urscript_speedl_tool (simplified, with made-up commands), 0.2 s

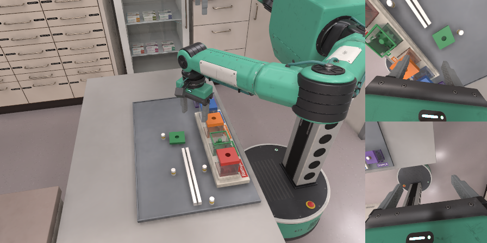R 64 400 1199, 0 100 0, -19 0 98, 110. L 20 587 715, 1 100 0, -79 0 61, 73. Base. Camera 716, -2 66 75, 100 3 0

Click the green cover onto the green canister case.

right: speedl(in_tool([0.000, 0.000, 0.000, 0.00, 0.00, 0.00]), a=5)
right: rq_move(0)
left: speedl(in_tool([0.096, 0.102, 0.149, 0.02, 0.01, 1.84]), a=5)
left: rq_move(86)
set_base([0.000, 0.000, 0.00])
